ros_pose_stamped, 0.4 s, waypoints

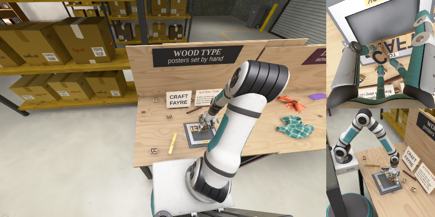R 446 -217 80, 0 1 -100, 94 33 0, 51, tips 0 -34 147, 102 -33 138, 19 27 147, -20 27 147, -102 -33 138. Base. Camera 18 177 835, 64 -7 -77, -11 -99 0
pose: {position: {x: 0.4456, y: -0.2167, z: 0.0795}, orientation: {x: -0.578, y: -0.816, z: -0.003, w: 0.001}}
gripper: {position: 0.0510}
thumb: {thumb_x: 0.0000, thumb_y: -0.0338, thumb_z: 0.1468}
index: {index_x: 0.1022, index_y: -0.0333, index_z: 0.1377}
middle: {middle_x: 0.0192, middle_y: 0.0270, middle_z: 0.1466}
ring: {ring_x: -0.0195, ring_y: 0.0272, ring_z: 0.1467}
little: {little_x: -0.1018, little_y: -0.0334, little_z: 0.1382}
base: {forward: 0.0000, left: 0.0000, turn_left: 0.000}

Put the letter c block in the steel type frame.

pose: {position: {x: 0.4448, y: -0.2627, z: 0.0707}, orientation: {x: -0.711, y: -0.703, z: -0.001, w: 0.001}}
gripper: {position: 0.0364}
thumb: {thumb_x: 0.0000, thumb_y: -0.0301, thumb_z: 0.1457}
index: {index_x: 0.1021, index_y: -0.0334, index_z: 0.1379}
middle: {middle_x: 0.0183, middle_y: 0.0249, middle_z: 0.1461}
ring: {ring_x: -0.0180, ring_y: 0.0248, ring_z: 0.1459}
little: {little_x: -0.1022, little_y: -0.0332, little_z: 0.1379}
base: {forward: -0.0001, left: 0.0002, turn_left: 0.000}
